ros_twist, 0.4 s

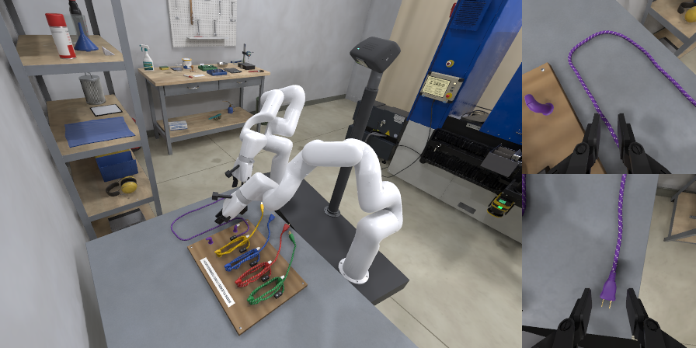R 346 -264 55, 26 8 -96, 30 -96 0, 46. L 508 -78 57, 56 -25 -79, -41 -91 0, 23. Camera 770 698 858, -41 -72 -56, -89 45 8

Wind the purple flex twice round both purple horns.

right_twist: {linear: {x: 0.001, y: 0.000, z: -0.051}, angular: {x: 0.00, y: 0.00, z: 0.00}}
right_gripper: {position: 0.046}
left_twist: {linear: {x: 0.001, y: 0.000, z: -0.054}, angular: {x: 0.00, y: 0.00, z: -0.01}}
left_gripper: {position: 0.023}
